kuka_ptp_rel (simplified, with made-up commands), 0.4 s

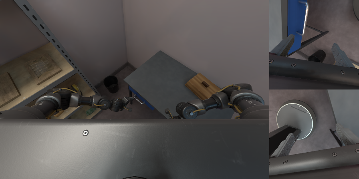R joints 47 39 -116 131 -52 -66 128, 205 -216 893, 14 10 -99, 58 -82 0, 106. L joints 40 25 -105 93 -6 -44 -19, 392 55 812, 37 -36 -86, -61 60 -52, 96. Torso joints 944. Base. Head 0 63. Camera 113 0 1619, 45 0 -89, 0 -100 0

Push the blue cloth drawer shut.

R: PTP_REL {A1 0.52, A2 -4.33, A3 -3.34, A4 1.63, A5 -6.81, A6 -3.18, A7 11.44}
R: GRIP(109.9)
L: PTP_REL {A1 2.05, A2 2.69, A3 5.03, A4 6.82, A5 -18.96, A6 -4.16, A7 11.94}
L: GRIP(110.0)
